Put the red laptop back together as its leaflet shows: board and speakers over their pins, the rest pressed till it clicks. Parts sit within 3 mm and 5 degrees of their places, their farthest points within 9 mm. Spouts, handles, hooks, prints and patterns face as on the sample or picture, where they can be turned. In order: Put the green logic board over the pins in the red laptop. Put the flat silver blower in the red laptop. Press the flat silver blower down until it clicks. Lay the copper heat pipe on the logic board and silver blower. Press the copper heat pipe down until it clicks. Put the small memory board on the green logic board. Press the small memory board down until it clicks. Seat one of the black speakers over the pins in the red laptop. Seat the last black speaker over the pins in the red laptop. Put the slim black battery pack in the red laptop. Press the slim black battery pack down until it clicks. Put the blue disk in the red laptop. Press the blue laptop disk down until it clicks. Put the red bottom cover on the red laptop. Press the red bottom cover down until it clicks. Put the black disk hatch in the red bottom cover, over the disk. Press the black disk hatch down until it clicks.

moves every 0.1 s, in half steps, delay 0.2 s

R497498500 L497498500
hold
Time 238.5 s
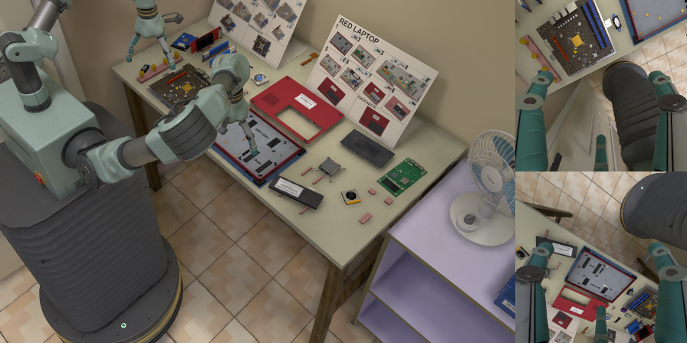C552 R487768491500600500427500569142t500418647i571541647m429541647e468692425 L423766576500600500573500431142t500582647i571459647m429459647e359717604

hold
R496496499
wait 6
B501497502
B504489507
B507479514
B511467522
B515457529
B519449534
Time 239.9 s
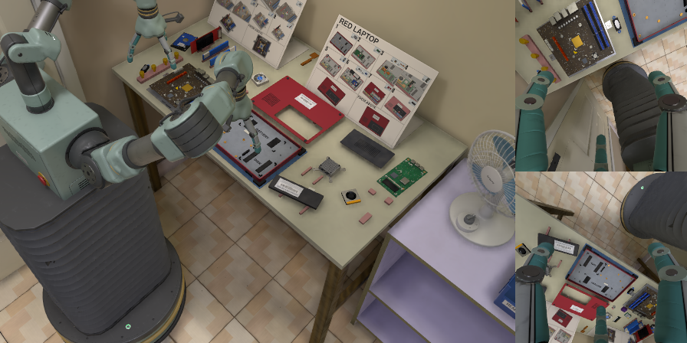C552 R491767493500600500425500567142t500418647i571541647m429541647e472692425 L424766576500600500575500433142t500582647i571459647m429459647e360717602

L504498495 B522443538
B523439541
B524436544
B524436544
B524437543
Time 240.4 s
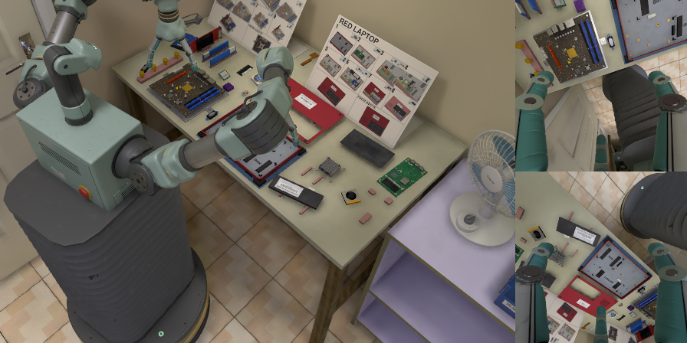C552 R517768498500600500418500557142t500418647i571541647m429541647e504692429 L440766572500600500583500444142t500582647i571459647m429459647e372717592

B522441540
B520447536
B517454531
B514463525
B510473518
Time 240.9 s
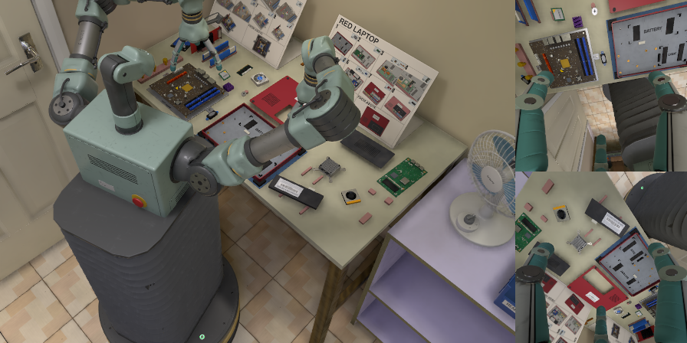C552 R543768509499600500410499544142t500418647i571541647m429541647e541692439 L457766571499600500590500456142t500582647i571459647m429459647e386717581

B505484511
hold
hold
hold
hold
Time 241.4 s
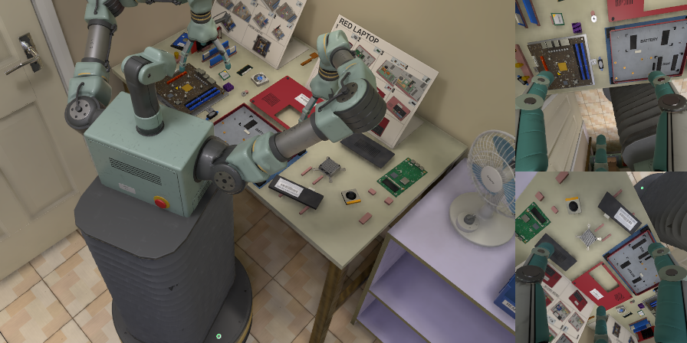C552 R551768513500600500408500540142t500418647i571541647m429541647e555692445 L462766572500600500592500460142t500582647i571459647m429459647e391717577

hold
hold
hold
R496496498
hold
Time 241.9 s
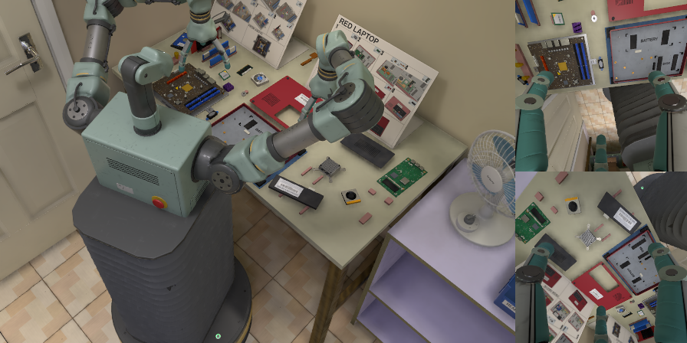C552 R551768513500600500408500540142t500418647i571541647m429541647e555692445 L462766572500600500592500460142t500582647i571459647m429459647e392717577

hold
hold
hold
Rt500502500i498499500m502499500 L492500498
Rt500511500i491495500m509495500 L480504499
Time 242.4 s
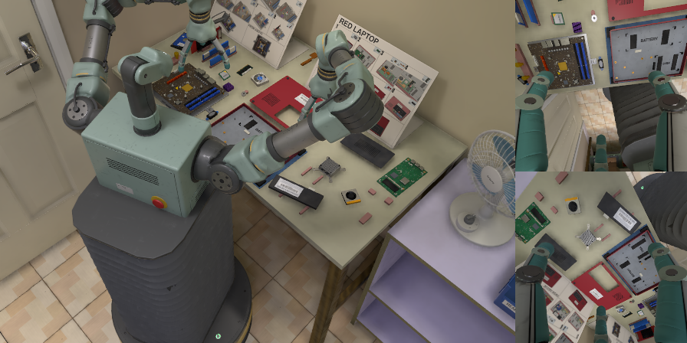C552 R551768513500600500408500540142t500418647i571541647m429541647e555692444 L461766572500600500592500460142t500582647i571459647m429459647e392717577

Rt500512500i490494500m510494500 L453512499
Rt500510499i491495499m509495499 L425520501
Rt500507499i491495499m509495499 L395530502
Rt500506500i490494500m510494500 L376536503
Rt500505500i489494500m511494500 L365540501
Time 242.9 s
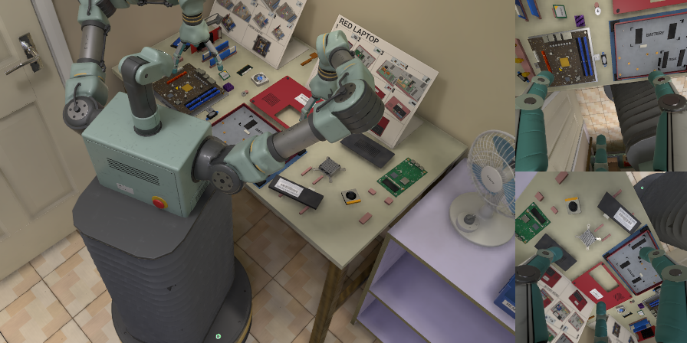C552 R551768513500600500408500540121t500431646i559534647m441534647e555692444 L454769572500600500592500460142t500582647i571459647m429459647e386719578

Rt500506500i489494500m511494500 L362542501
Rt500507500i490494500m510494500 L362542501
Rt500508500i490494499m510494499 L360542502
Rt500509500i490494495m510494495 L362542501
Rt500509500i490494491m510494491 L365542501
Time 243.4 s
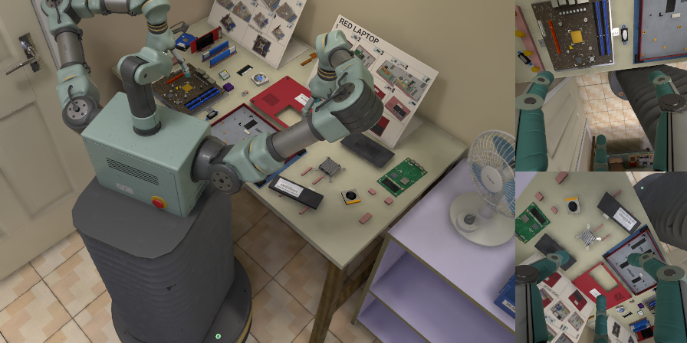C552 R551767513500600500408500540090t500441646i543525646m457525646e555692444 L426778573500600500592500460142t500582647i571459647m429459647e359726576

Rt500509500i488493488m512493488 L376538501
Rt500511496i490494491m510494491 L392532499
Rt500512492i496498495m504498495 L424522499
Rt500512489i497499498m503499498 L453512499
Rt500513490i497499499m503499499 L478504500
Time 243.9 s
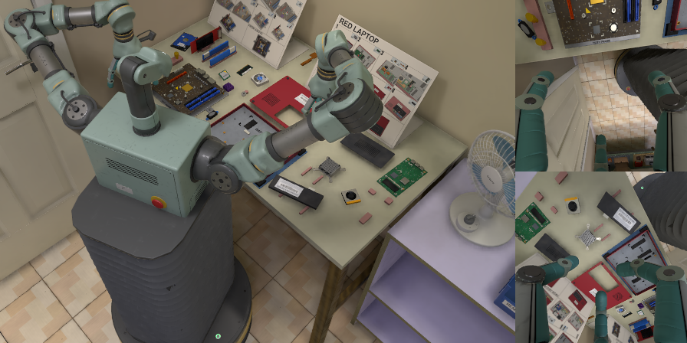C552 R550767513500600500408500540053t500457644i526515634m474515634e555692445 L400786573500600500592500460142t500582647i571459647m429459647e333735564

Rt500509496i497498499m503498499
Rt500503502i491494496m509494496
Rt500495502i500499500m500499500
Rt500499497
Rt500502496
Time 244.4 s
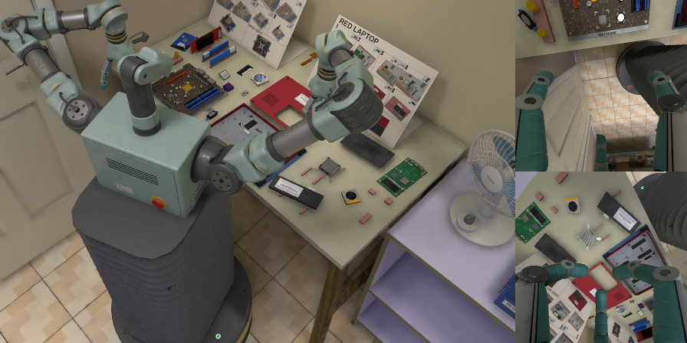C552 R551768514500600500408500540035t500471636i520512631m480512631e555692445 L396787573500600500592500460142t500582647i571459647m429459647e328738560

hold
hold
R499496496t500502500 L499496496
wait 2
L501496497
hold
